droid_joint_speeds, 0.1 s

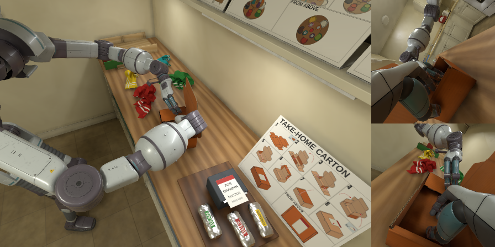R joints 93 27 -74 72 107 -71 -60, 771 -4 884, -9 6 -99, -12 99 7, 30, tips 21 33 153, 30 83 154, 5 83 155. L joints 74 53 -57 100 106 -37 -77, 764 142 937, 52 -31 -80, 3 94 -35, 38, tips 22 -29 153, 30 -88 155, 6 -87 155. Torso joints 462. Base. Camera 748 -695 1659, 5 71 -70, 100 -6 2

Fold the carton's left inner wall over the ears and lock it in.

[0.01, 0.00, 0.00, 0.01, 0.00, 0.00, 0.01, 0.67, 0.000, 0.000, 0.000, 0.000, 0.000, 0.000, 0.000, 0.000, 0.000, 0.35, 0.04, -0.47, 0.35, -1.69, 0.12, 1.50, 0.69, 0.000, 0.000, 0.000, 0.000, 0.000, 0.000, 0.000, 0.000, 0.000, -0.005, 0.000, 0.000, 0.00]
